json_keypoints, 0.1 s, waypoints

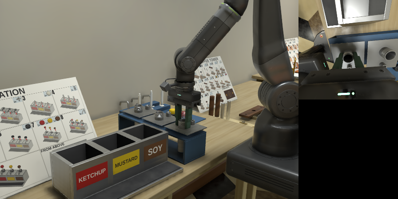R 327 154 118, 0 0 -100, 100 -6 0, 32. Base. Camera -300 997 503, 66 -70 -28, -73 -69 1
{"arm": {"points": [327.3, 154.2, 238.1, 300.9, 155.8, 118.2, 352.8, 152.6, 118.0]}, "base": [0.0, 0.0, 0.000]}

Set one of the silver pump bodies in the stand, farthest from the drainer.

{"arm": {"points": [327.2, 154.3, 258.6, 317.6, 154.7, 138.5, 337.7, 153.4, 138.6]}, "base": [-0.1, -0.4, -0.001]}
